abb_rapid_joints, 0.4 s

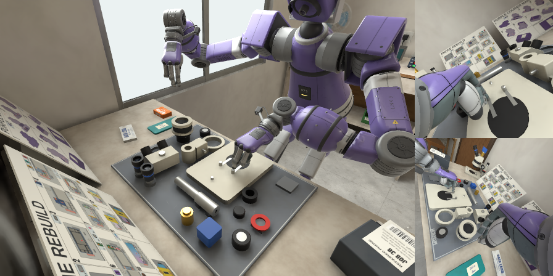R joints 63 67 2 117 90 -92 -7, 444 -310 219, 0 0 -100, 76 65 0, 4, tips 15 37 125, 24 56 125, 6 57 125, -10 40 66. L joints 84 37 -79 130 1 -86 84, 494 28 51, 35 -12 -93, -93 3 -36, 0, tips 21 -44 80, 17 -49 125, 6 -44 74, -10 -40 67. Torso joints 342. Base. Camera 932 361 514, -58 -60 -55, -72 69 -1
T_ROB_R: MoveAbsJ [62.6,66.6,2.1,116.8,90.4,-92.5,-7.2], vmax, fine, tool0;
T_ROB_R: g_MoveTo 3.9;
T_ROB_R: Set_thumb [14.7,37.3,124.6];
T_ROB_R: Set_index [23.8,55.8,125.0];
T_ROB_R: Set_middle [6.3,56.6,125.4];
T_ROB_R: Set_ring [-10.0,40.2,65.9];
T_ROB_L: MoveAbsJ [83.9,36.6,-79.1,129.6,1.1,-86.0,84.0], vmax, fine, tool0;
T_ROB_L: g_MoveTo 0.0;
T_ROB_L: Set_thumb [21.0,-43.8,80.3];
T_ROB_L: Set_index [17.0,-49.0,124.9];
T_ROB_L: Set_middle [6.1,-43.7,74.1];
T_ROB_L: Set_ring [-10.4,-39.7,66.6];
Set_torso [341.6];
Set_base [0.0,0.0,0.0];

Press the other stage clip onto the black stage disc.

T_ROB_R: MoveAbsJ [63.5,66.4,1.2,116.4,90.2,-92.6,-7.3], vmax, fine, tool0;
T_ROB_R: g_MoveTo 4.3;
T_ROB_R: Set_thumb [14.6,37.0,123.9];
T_ROB_R: Set_index [23.8,56.0,125.1];
T_ROB_R: Set_middle [6.3,56.7,124.9];
T_ROB_R: Set_ring [-10.0,40.2,66.0];
T_ROB_L: MoveAbsJ [83.3,36.5,-79.7,127.7,1.7,-85.0,83.9], vmax, fine, tool0;
T_ROB_L: Set_thumb [21.7,-44.1,80.4];
T_ROB_L: Set_index [17.2,-49.2,124.5];
T_ROB_L: Set_middle [6.1,-43.7,74.0];
T_ROB_L: Set_ring [-10.3,-39.8,67.1];
Set_base [0.0,-0.2,0.0];
